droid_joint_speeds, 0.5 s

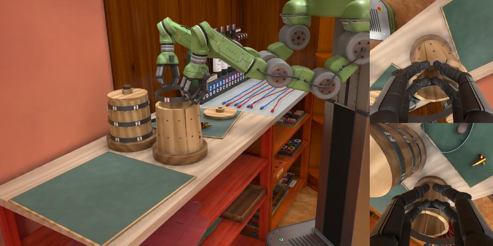R joints 12 48 51 20 77 -153 -131, 668 -275 255, 10 18 -98, -98 -14 -13, 4, tips 18 -10 147, 18 10 146, -18 11 147, -18 -11 147. L joints -20 40 53 33 68 -152 -86, 633 -28 254, 15 -14 -98, 98 14 14, 5, tips 19 10 146, 18 -10 147, -18 -11 146, -18 10 146. Torso joints 709. Base. Camera 1033 1260 643, -26 -91 -34, -96 29 -5

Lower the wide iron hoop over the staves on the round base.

[-0.17, 0.23, -0.26, 0.00, -0.13, 0.14, 0.01, 0.96, 0.000, 0.000, 0.000, 0.000, 0.000, 0.000, 0.000, 0.000, 0.000, 0.000, 0.000, 0.000, 0.18, 0.09, -0.04, -0.06, 0.05, -0.02, -0.13, 0.96, 0.000, 0.000, 0.000, 0.000, 0.000, 0.000, 0.000, 0.001, 0.002, 0.000, 0.000, 0.000, 0.000, 0.000, 0.000, 0.000]
